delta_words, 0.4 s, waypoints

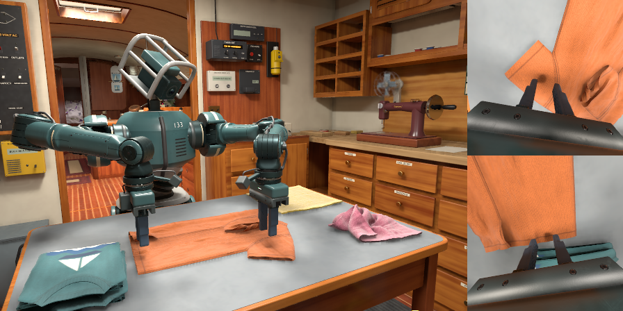R -222 311 724, 0 100 -1, 43 0 -90, 32. L 80 315 777, -1 100 0, -45 0 89, 32. Base. Camera 1165, 0 16 99, 100 2 0

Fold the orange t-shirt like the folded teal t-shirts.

R right 0 L right 0 B513498499
